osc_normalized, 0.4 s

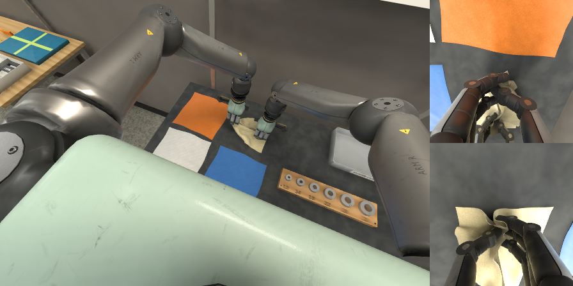R 578 -34 18, -2 0 -100, -100 0 2, 0, tips 0 -7 143, 23 0 144, 0 10 147, -23 0 145. L 588 118 64, 1 0 -100, 100 -1 1, 0, tips 0 -9 139, 23 4 142, 0 -19 147, -23 -6 143. Base. Camera 114 25 739, 41 17 -90, 39 -92 0

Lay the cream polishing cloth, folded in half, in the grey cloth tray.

[0.001, -0.006, 0.053, 0.000, 0.000, 0.000, 1.00, 0.000, 0.000, 0.000, 0.000, 0.000, 0.000, 0.000, -0.006, -0.001, 0.000, 0.000, 0.000, 0.000, 0.000, 0.000, 0.000, 0.000, 0.000, 1.00, 0.000, 0.000, 0.000, 0.000, 0.000, 0.000, 0.000, 0.000, 0.000, 0.000, 0.000, 0.000, 0.000, 0.000, 0.000]
